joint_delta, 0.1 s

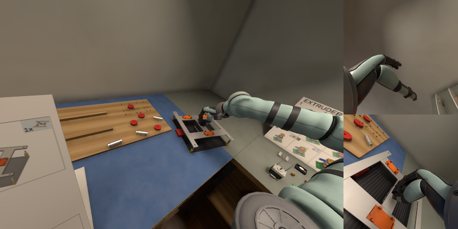R joints 92 137 -81 123 102 -50 47, 434 -517 62, 3 -2 -100, 95 -30 3, 12, tips 12 26 104, 19 50 106, 5 50 105. L joints 90 121 -37 113 84 -57 66, 556 429 355, 69 13 -71, -70 -12 -70, 79, tips 12 7 104, 18 -85 106, 3 -85 105. Torso joints 91. Base. Head -42 20. Camera 250 -63 376, 54 -63 -57, -63 -74 23

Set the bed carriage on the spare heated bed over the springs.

R498500497504492505505488t502511496i499493498m500495498 L500501499500500501500501t500500500i500500500m500501500 B500500500
